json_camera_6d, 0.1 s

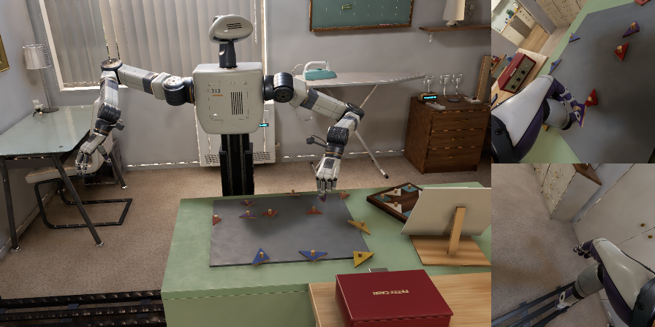R -589 19 1609, 5 91 41, -67 33 -66, 96, tips 15 -12 123, 21 106 124, 4 106 125, -13 107 122, -28 104 102. L 288 112 1525, 4 91 42, 47 -39 79, 1, tips 15 -34 124, 16 -58 126, 6 -44 71, -10 -40 63, -21 -40 57. Base. Camera 1684, -4 -91 -42
{"right": {"position": [-0.589, 0.019, 1.609], "rotation": [0.739, 0.249, -0.627, -0.673, 0.335, -0.660], "gripper": 0.096, "thumb": [0.015, -0.012, 0.123], "index": [0.021, 0.106, 0.124], "middle": [0.004, 0.106, 0.125], "ring": [-0.013, 0.107, 0.122], "little": [-0.028, 0.104, 0.102]}, "left": {"position": [0.288, 0.112, 1.525], "rotation": [-0.881, -0.171, 0.441, 0.472, -0.389, 0.791], "gripper": 0.001, "thumb": [0.015, -0.034, 0.124], "index": [0.016, -0.058, 0.126], "middle": [0.006, -0.044, 0.071], "ring": [-0.010, -0.040, 0.063], "little": [-0.021, -0.040, 0.057]}, "base": [0.000, 0.000, 0.000]}

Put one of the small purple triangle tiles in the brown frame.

{"right": {"position": [-0.589, 0.019, 1.609], "rotation": [0.739, 0.250, -0.626, -0.673, 0.335, -0.660], "gripper": 0.096, "thumb": [0.015, -0.012, 0.123], "index": [0.021, 0.106, 0.124], "middle": [0.004, 0.106, 0.125], "ring": [-0.013, 0.107, 0.122], "little": [-0.028, 0.104, 0.102]}, "left": {"position": [0.321, 0.111, 1.525], "rotation": [-0.948, -0.096, 0.303, 0.315, -0.412, 0.855], "gripper": 0.000, "thumb": [0.016, -0.037, 0.123], "index": [0.016, -0.055, 0.125], "middle": [0.006, -0.043, 0.071], "ring": [-0.010, -0.040, 0.062], "little": [-0.021, -0.040, 0.058]}, "base": [0.000, 0.000, 0.000]}
